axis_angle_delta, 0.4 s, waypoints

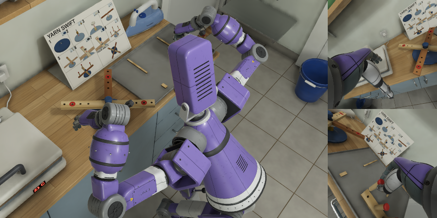R 402 -439 179, 0 0 -100, 97 24 0, 8, tips 15 30 124, 16 62 125, 6 45 63, -10 42 56. L 375 279 336, 0 0 -100, -100 0 0, 96, tips 15 12 123, 21 -106 124, 4 -106 125, -13 -107 122. Base. Camera -130 843 1465, 25 -55 -80, -86 -50 8

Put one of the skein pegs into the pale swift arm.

right position: 6.2 13.7 3.3; rotation: -0.09 0.89 0.45 0.1; gripper: 0.0; thumb: 0.1 1.2 -0.3; index: 0.1 -1.1 -0.3; middle: 0.0 0.0 0.0; ring: 0.0 0.0 0.0
left position: 0.0 0.0 0.0
base: 0.0 0.0 0.0
